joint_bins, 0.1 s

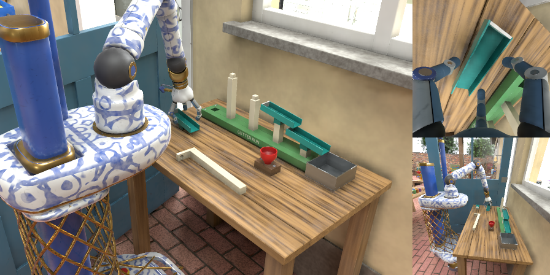R joints -33 54 -2 106 -13 6 49, 491 250 56, 23 9 -97, 97 -9 22, 86, tips 0 -51 147, 44 25 147, -44 25 147. Torso joints 582. Base. Camera -445 -968 800, 57 66 -48, 76 -65 1

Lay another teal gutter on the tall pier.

128 131 128 125 128 127 128 154 128 128 128 128 128 128 128 128 128 128 128 128 128
